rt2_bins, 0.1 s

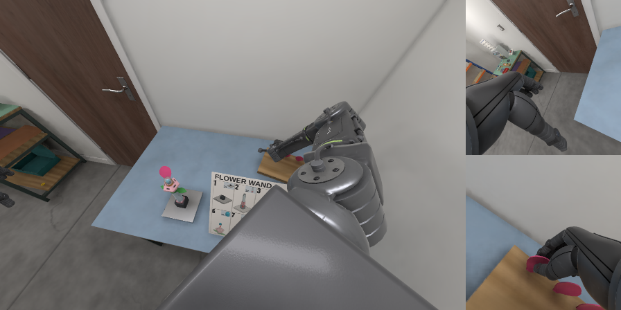R 353 -632 60, 11 -26 -96, 37 -89 28, 0, tips 13 32 105, 20 45 105, 6 45 106, -8 34 55, -18 33 50. L 575 196 425, 0 0 -100, -100 0 0, 81, tips 13 10 103, 18 -89 104, 3 -90 105, -11 -90 102, -24 -88 86. Base. Head -44 51. Camera 107 -54 743, 44 -44 -78, -70 -72 0

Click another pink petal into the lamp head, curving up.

0 128 128 132 128 128 128 255 129 131 125 127 126 127 128 126 127 128 128 128 128 128 127 128 128 128 128 128 128 0 128 128 128 128 128 128 128 128 128 128 128 128 128 128 128 128 128 128 128 128
